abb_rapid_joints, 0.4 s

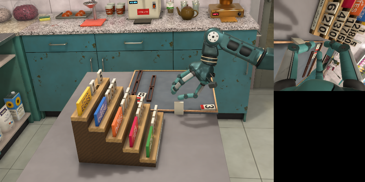R joints 2 -10 122 17 -106 -11, 423 78 108, 69 37 -62, 66 0 75, 30, tips 0 -23 152, 20 12 152, -20 12 152. Torso joints 804. Base. Camera 179 1066 644, 34 -82 -46, -93 -35 -6
MoveAbsJ [1.7,-10.1,122.4,17.2,-105.8,-11.4], vmax, fine, tool0;
g_MoveTo 30.2;
Set_thumb [0.0,-23.1,152.1];
Set_index [20.4,11.8,152.2];
Set_middle [-20.3,11.7,152.3];
Set_torso [804.3];
Set_base [0.0,0.0,0.0];

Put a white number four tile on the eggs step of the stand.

MoveAbsJ [1.4,-5.7,120.5,31.3,-111.0,35.8], vmax, fine, tool0;
Set_index [19.6,11.4,152.3];
Set_middle [-19.4,11.4,152.4];
